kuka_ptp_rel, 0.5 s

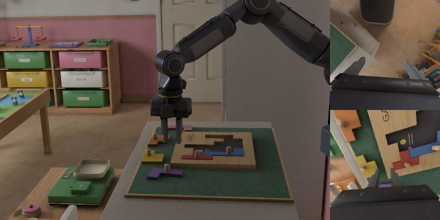R joints 28 43 9 69 -28 63 -48, 540 -433 78, -1 0 -100, -62 79 1, 30. L joints -22 17 0 95 -19 77 27, 423 138 270, 0 0 -100, 0 100 0, 110. Torso joints 497. Base. Camera 1274 641 557, -53 -80 -29, -83 56 -3

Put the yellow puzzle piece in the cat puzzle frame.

R: PTP_REL {A1 1.05, A2 10.47, A3 -0.60, A4 -22.31, A5 1.70, A6 9.78, A7 -3.69}
L: PTP_REL {A1 -0.02, A2 -0.08, A3 0.01, A4 0.08, A5 -0.01, A6 -0.01, A7 0.03}
